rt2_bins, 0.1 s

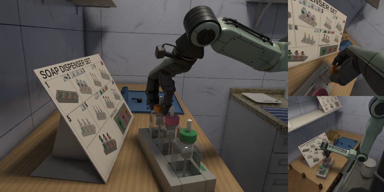R 471 203 137, 1 0 -100, 75 -66 0, 32, tips 19 30 149, 32 79 150, 8 83 150, -13 52 68. Base. Camera 295 766 341, 36 -89 -28, -92 -39 4

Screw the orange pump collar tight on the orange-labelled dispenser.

0 128 128 128 128 128 128 182 128 128 128 128 128 128 128 128 128 128 128 128 128 128 128
